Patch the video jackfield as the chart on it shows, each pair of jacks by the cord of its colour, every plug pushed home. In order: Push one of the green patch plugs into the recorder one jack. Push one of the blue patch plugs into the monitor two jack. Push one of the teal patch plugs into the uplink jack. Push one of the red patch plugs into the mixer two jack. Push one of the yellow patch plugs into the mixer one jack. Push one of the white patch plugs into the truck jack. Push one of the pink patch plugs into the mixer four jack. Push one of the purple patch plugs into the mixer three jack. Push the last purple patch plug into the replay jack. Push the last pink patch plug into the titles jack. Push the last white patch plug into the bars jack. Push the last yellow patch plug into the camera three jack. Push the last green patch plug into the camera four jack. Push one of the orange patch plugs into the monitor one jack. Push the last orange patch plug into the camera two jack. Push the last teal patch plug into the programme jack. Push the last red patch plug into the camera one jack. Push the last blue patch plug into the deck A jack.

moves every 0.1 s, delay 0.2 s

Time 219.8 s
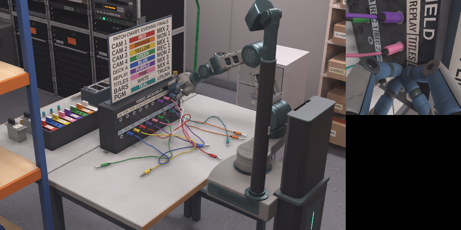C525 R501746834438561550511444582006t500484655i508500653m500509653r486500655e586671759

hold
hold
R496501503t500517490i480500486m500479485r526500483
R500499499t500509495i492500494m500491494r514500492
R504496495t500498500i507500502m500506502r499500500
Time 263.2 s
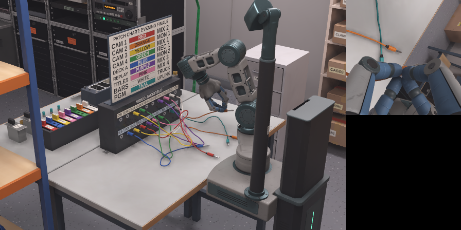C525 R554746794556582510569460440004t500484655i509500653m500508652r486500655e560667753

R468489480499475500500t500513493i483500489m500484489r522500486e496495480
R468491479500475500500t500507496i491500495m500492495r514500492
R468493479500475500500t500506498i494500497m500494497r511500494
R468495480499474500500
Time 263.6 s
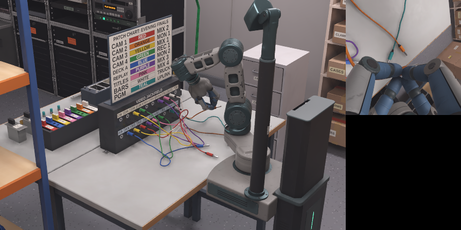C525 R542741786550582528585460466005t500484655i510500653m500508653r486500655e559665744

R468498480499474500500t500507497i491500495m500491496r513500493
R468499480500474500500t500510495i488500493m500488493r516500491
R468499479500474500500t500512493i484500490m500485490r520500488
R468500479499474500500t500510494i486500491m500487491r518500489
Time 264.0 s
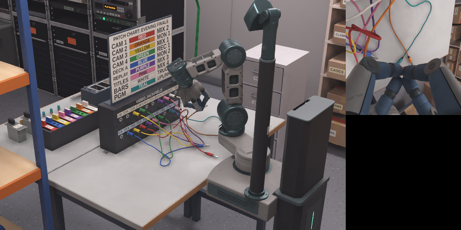C525 R528739778536582544592460500006t500484655i510500654m500509653r485500655e559665741

R468500480499475500500t500511493i485500490m500485490r520500488
R468500481499475501500t500514492i482500487m500482488r523500485
R468501481499474501500t500516491i479500486m500480486r526500483
R469501481499474500500t500514492i482500488m500483488r523500485
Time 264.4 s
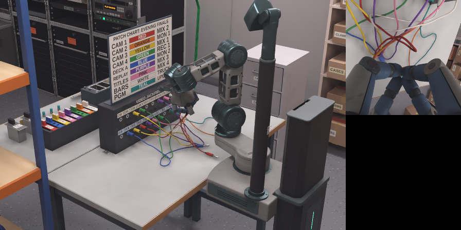C525 R512739769515582555583460538005t500484655i510500653m500508653r486500655e559665739

R469501480499474500500t500516491i479500486m500480486r525500483
R469501480499474500500t500518489i477500483m500477483r528500480
R469502481499474501500
R469502482499474501500
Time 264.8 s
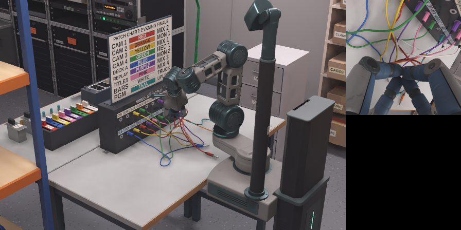C525 R498740760494583556562460567005t500484655i510500653m500508653r486500655e559665740

R468503482499474500500
R468505482499474500500
R467508483499474501500
R468513486499475501500
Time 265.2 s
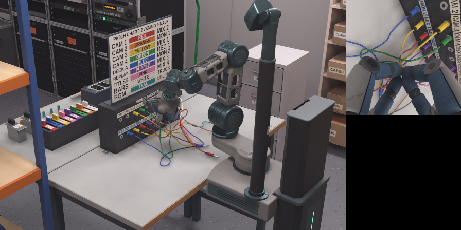C525 R486741753476583550537460584004t500484655i510500653m500508653r486500655e559665740

R469524492499479500500
R470534500499485500500
R473540509499492501500
R476540516499497501500
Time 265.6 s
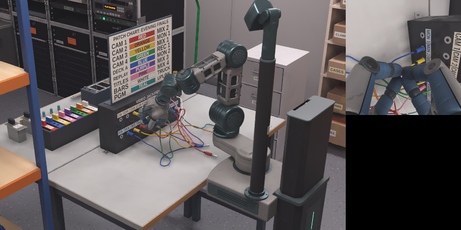C525 R472749748462584539507460591004t500484655i510500653m500508653r486500655e555665737

R479532519
R480523518
R485515515
R490509511
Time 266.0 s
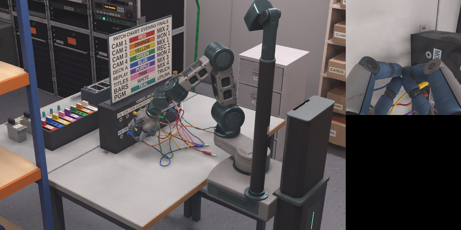C525 R461764753460584537503461592004t500484655i510500653m500508653r486500655e542667735

R495504507
Rt500513493i483500489m500484489r522500486
Rt500508496i491500495m500492495r513500492
Rt500506498i494500497m500494497r511500494
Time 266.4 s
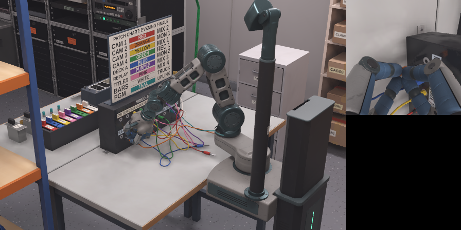C525 R457768757460584537503461592005t500484655i510500653m500508653r486500655e538668735

Ri493500496
Rt500506497
hold
hold
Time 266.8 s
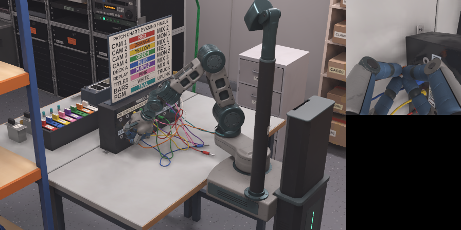C525 R457768757459584537503461592006t500484655i511500654m500509653r486500655e538668735

hold
hold
hold
hold
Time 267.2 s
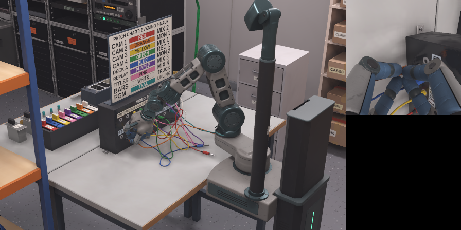C525 R457768757459584537503461592006t500484655i511500654m500509653r486500655e538668735

hold
hold
hold
hold
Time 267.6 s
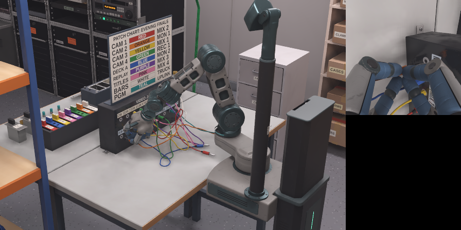C525 R457768757459584537503461592006t500484655i511500654m500509653r486500655e538668735

hold
hold
hold
hold
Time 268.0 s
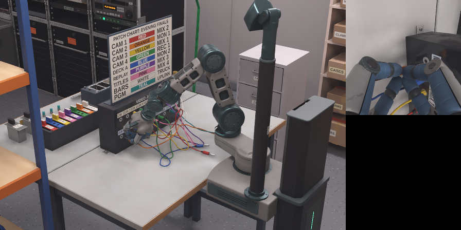C525 R457768757459584537503461592006t500484655i511500654m500509653r486500655e538668735

hold
hold
hold
R498499501499500500500
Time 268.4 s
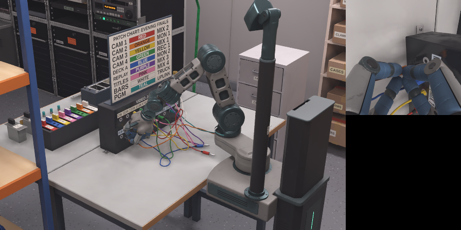C525 R457768757459584537503461592006t500484655i511500654m500509653r486500655e538668735

R495499503498500499500
R494500505
R494500506
R495500504
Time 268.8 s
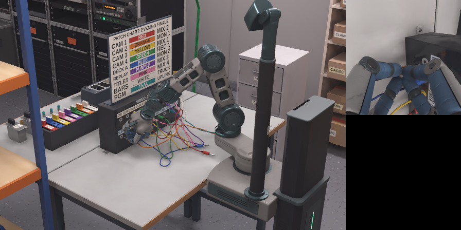C525 R456767758460585535503463593006t500484655i511500654m500509654r486500655e537668736

R495499504
R496499503
R496500503
R497500502
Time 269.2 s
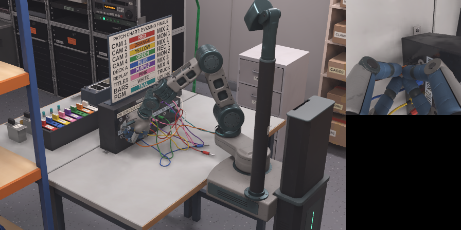C525 R454767760460585535503463593006t500484655i511500654m500509654r486500655e536669736

R498500502
R499500501
hold
hold
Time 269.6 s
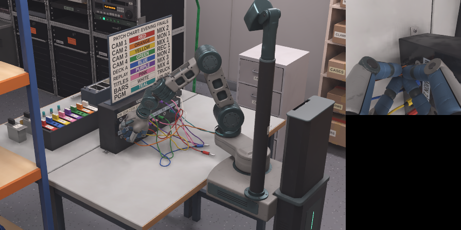C525 R453767760460585535503463593006t500484655i511500654m500509654r486500655e535669737

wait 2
R498500502
R497500503
R496500503502500502500
R496500503504500504500
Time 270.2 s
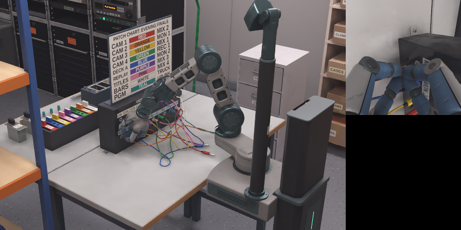C525 R452767761460585535503463593006t500484655i511500654m500509654r486500655e534669737

R496500503505500506500
R496500503505500507500t500509496i489500494m500489494r515500492
R495500503506500508500t500511494i486500491m500486491r518500489
R495500504507500509500t500513493i483500489m500483489r521500487
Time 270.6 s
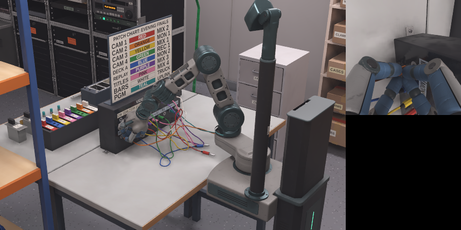C525 R451767762455580540505458590006t500484655i511500654m500509653r486500655e534670735

R494501504506500509500t500515491i480500486m500481486r524500484
R495501504505500507500t500517490i477500484m500478484r527500481
R493501505t500518489i476500483m500477483r528500480
R491500507502500502500
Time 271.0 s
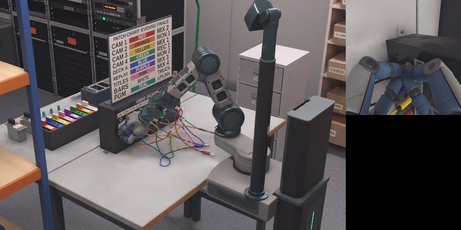C525 R450767763446571546510451587005t500484655i510500653m500508653r486500655e532670733

R490500508
R490500509
R490500508
R493500506501500503500e496505502
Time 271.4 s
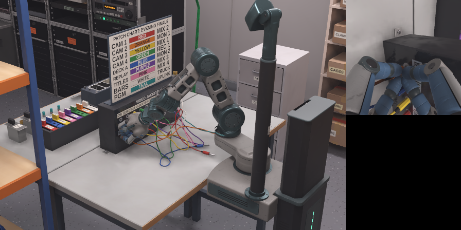C525 R448767764446570547510450586005t500484655i510500653m500508653r486500655e531671733

Re498505502
hold
hold
hold
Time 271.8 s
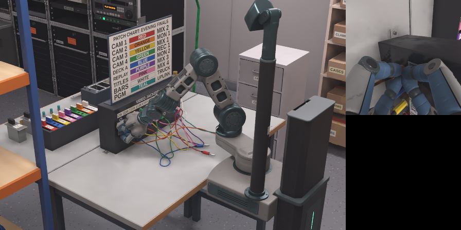C525 R447767765445569547511450586005t500484655i510500653m500508653r486500655e531672734

R498500501501501501500t500516491i479500486m500481486r525500483
R500498499t500508496i492500494m500493495r513500492
R500493499t500497501i507500502m500509503r498500500
R502486498t500494502i513500504m500514504r492500502
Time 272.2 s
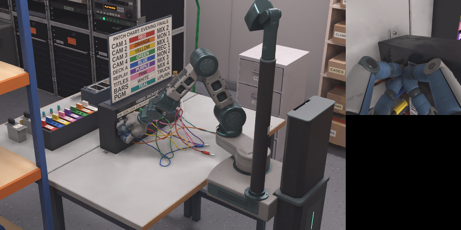C525 R447767765445569548512450586005t500484655i510500653m500508653r486500655e531672733

R508480493t500493503m500513505r491500503
R517478488t500497502i508500504m500507503r494500503
R527477487499505499500
R535478490498512498500i500500501r501500500
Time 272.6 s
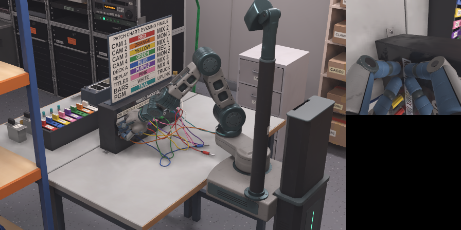C525 R451760762445568548512450586024t500478657i521500657m500521657r478500657e538669734

R537478497497519497500i499500500
R537478505496524496500
R535479511496527496500
R534480514495528496500
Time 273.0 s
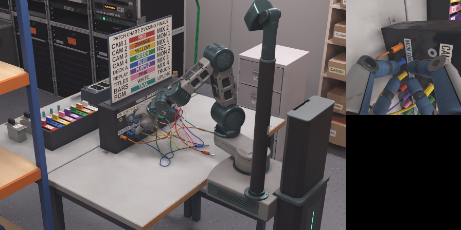C525 R466750761459572556530453583022t500479657i521500658m500521657r479500657e548666734

R534483514495528497500
R535486515495529498500
R535490515495529498500
R534492515494529498500
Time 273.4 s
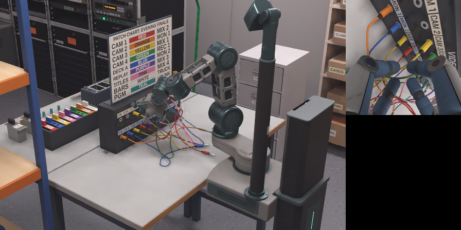C525 R479743766482577562556456571022t500479657i521500658m500521657r479500657e549665734

R535494516494530499500
R535495516494530500500
R535497516495529500500
R536498517495529500500
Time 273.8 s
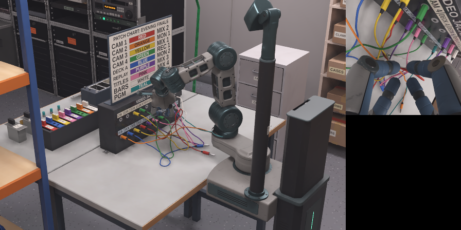C525 R496740773511583555582462542022t500479657i521500658m500521657r479500657e548665735

R536499517495529501500
R536499517495529502500
R536501516496528503500
R536502516496528503500
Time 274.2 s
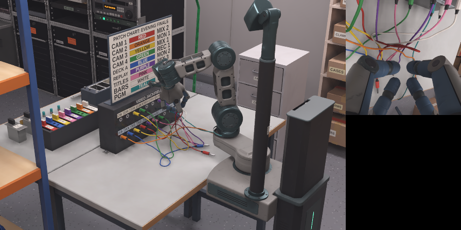C525 R512739780529587540594465507022t500479657i521500658m500521657r479500657e550665739

R536503516496528504500
R535504517497528504500e517500515
R536505517498528504500
R537507517498528505500
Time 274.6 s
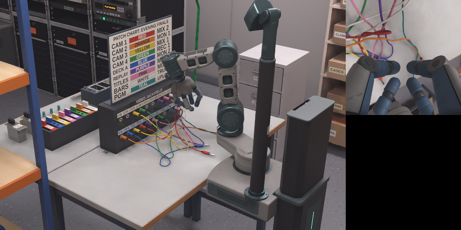C525 R525740785536590523592470474022t500479657i521500658m500521657r479500657e556665744

R536510516498528505500
R536512515499527505500
R536515516500527505500
R535517515501526506500
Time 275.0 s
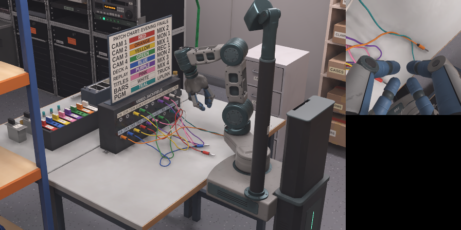C525 R541744792537593505575474440022t500479657i521500658m500521657r479500657e566665748

R532518514501524506500
R529517512501522505500
R523515510501518504500
R519512508501514503500
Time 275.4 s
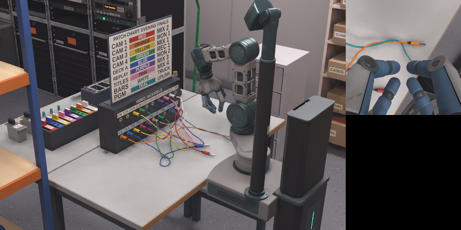C525 R556753798528596492547479414022t500479657i521500658m500521657r479500657e574665749

R514508506501510502500
R509505504501507502500
R504503502
hold
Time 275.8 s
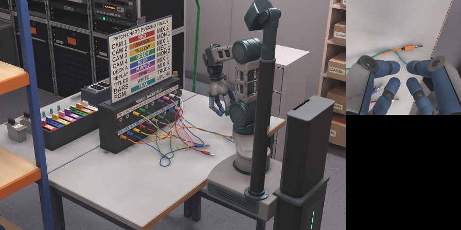C525 R562756801524596489534481408022t500479657i521500658m500521657r479500657e576665750

hold
hold
R502503499500500498500e493500500
R504507499499499496500e489501504
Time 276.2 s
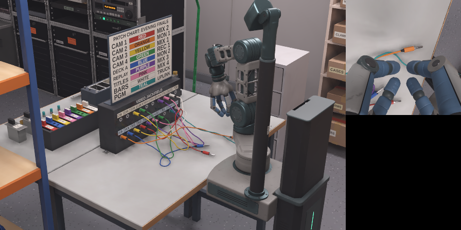C525 R563757801523597489532482407022t500479657i521500658m500521657r479500657e576665750

R506511498497498493500e485501509
R509515497496497491500e483502514
R511520496496496489500
R512523495495495487500
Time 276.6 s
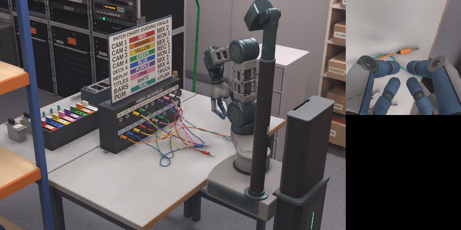C525 R566762800534593485533474409022t500479657i521500658m500521657r479500657e570665754

R513526495495495486500
R513527495496495487500
R510526496497496490500
R507524497498498493500
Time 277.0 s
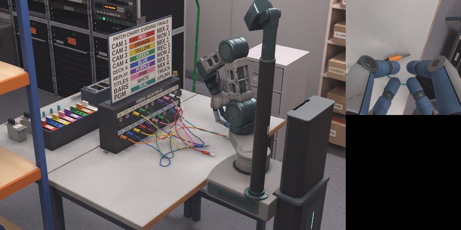C525 R572773798552584482533461414022t500479657i521500658m500521657r479500657e560669764

R503520499499499496500
R501516500
R500512500
R500510499
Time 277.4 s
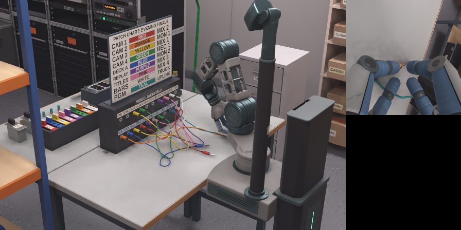C525 R574781797556581482532458415022t500479657i521500658m500521657r479500657e554673771

R500507500
R500505500
hold
hold
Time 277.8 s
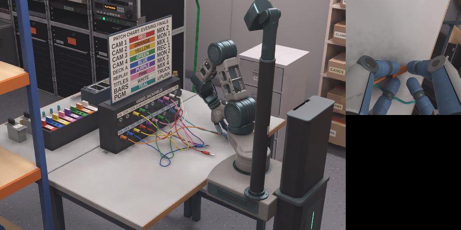C525 R574784797556581482532459415022t500479657i521500658m500521657r479500657e552674772

R500501500i495500500m500495500
hold
Rt500499500i495500500m500495500
Rt500505498i493500496m500494496r507500497
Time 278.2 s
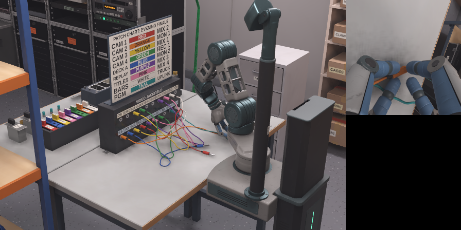C525 R574784797556581482532459415018t500480657i517500658m500517657r480500657e552674772

Rt500514494i481500489m500482489r521500490
Rt500522488i471500480m500472480r532500480
Rt500516491i481500487m500481487r525500485
Rt500509495i491500495m500491495r516500492
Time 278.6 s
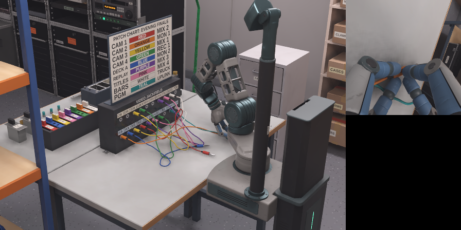C525 R574784797556581482532459415008t500483656i509500653m500510653r483500656e552674772

Rt500508496i494500496m500493496r513500493
Rt500506497i493500496
Rt500509496i489500494m500489494r515500492
Rt500511494i486500491m500486491r518500489
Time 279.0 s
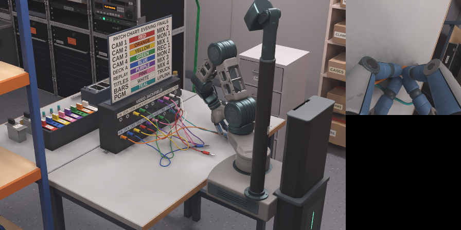C525 R574784797556581482532459415007t500484655i509500654m500510653r485500655e552674772

Rt500513493i483500489m500482489r521500487
Rt500515491i480500486m500480486r524500484
Rt500517490i478500484m500477484r527500482
Rt500518489i476500482m500476483r529500480
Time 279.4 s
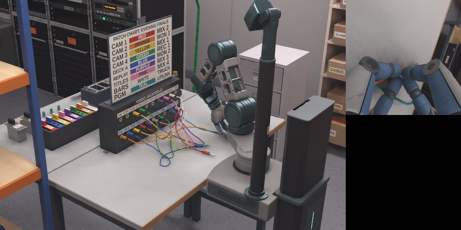C525 R574784797556581482532459415006t500485655i509500653m500509653r486500655e552674772

R500498500t500513493i484500489m500483489r521500487
R500495500t500515492i481500487m500481487r524500485
R500489500500499500500t500510495i488500492m500487492r517500490
R500481500500498500500t500506497i493500496m500493496r511500494
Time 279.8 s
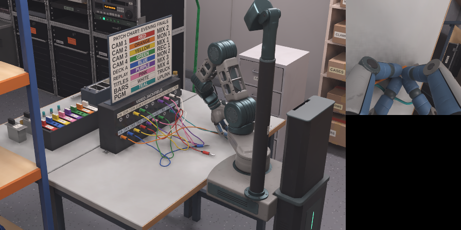C525 R574783797556581482532459415006t500484655i508500653m500509653r486500655e553674772

R497472498500495500500
R493467497500490500500t500508497i491500495m500491495r513500493
R487464494500485500500t500510496i488500493m500487493r517500491
R480462491500482499500t500512493i484500490m500484490r520500488e509490468
